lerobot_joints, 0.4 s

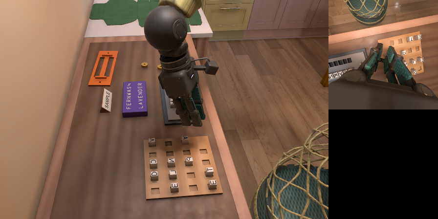R joints 124 4 49 96 -29 -60 68, 629 155 97, -32 9 -94, 24 97 1, 15. Torso joints 527. Camera 631 606 555, 11 -71 -70, -99 -16 1
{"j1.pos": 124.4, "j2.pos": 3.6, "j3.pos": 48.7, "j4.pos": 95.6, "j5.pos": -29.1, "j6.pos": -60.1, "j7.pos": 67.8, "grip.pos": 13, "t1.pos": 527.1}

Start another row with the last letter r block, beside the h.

{"j1.pos": 121.4, "j2.pos": 4.9, "j3.pos": 52.9, "j4.pos": 95.2, "j5.pos": -45.8, "j6.pos": -75.8, "j7.pos": 26.9, "grip.pos": 9, "t1.pos": 526.8}
